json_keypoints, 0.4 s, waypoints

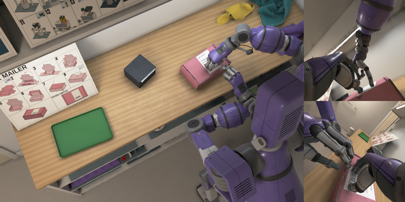R 535 -122 78, 2 0 -100, 8 100 0, 37, tips 14 20 125, 24 72 125, 7 73 125, -10 40 66. L 474 -129 115, 92 10 -37, -36 -10 -93, 21, tips 15 -29 125, 24 -65 126, 6 -65 126, -10 -40 66. Base. Camera 114 513 1367, 30 -20 -93, -52 -85 1
{"right": {"points": [533.1, -122.0, 197.5, 532.7, -150.2, 77.4, 537.4, -93.0, 77.6], "thumb": [13.9, 20.4, 124.7], "index": [23.7, 72.5, 125.4], "middle": [6.8, 73.0, 125.3], "ring": [-9.8, 40.3, 65.9]}, "left": {"points": [363.2, -140.5, 160.3, 466.5, -131.1, 96.4, 481.4, -126.9, 134.4], "thumb": [15.1, -28.6, 124.7], "index": [24.0, -64.7, 125.6], "middle": [5.8, -64.7, 125.6], "ring": [-9.9, -40.3, 66.0]}, "base": [0.0, 0.0, 0.000]}

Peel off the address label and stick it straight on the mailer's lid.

{"right": {"points": [526.5, -123.1, 192.8, 523.9, -153.3, 72.9, 528.6, -93.7, 72.7], "thumb": [17.9, 19.5, 124.7], "index": [23.0, 72.6, 125.5], "middle": [7.3, 74.1, 127.3], "ring": [-9.8, 40.3, 66.0]}, "left": {"points": [363.6, -140.0, 160.2, 466.7, -131.3, 96.0, 481.9, -127.2, 134.2], "thumb": [15.0, -28.7, 124.7], "index": [23.9, -64.4, 125.8], "middle": [5.8, -63.8, 125.6], "ring": [-9.9, -39.9, 65.3]}, "base": [0.3, 0.3, 0.000]}
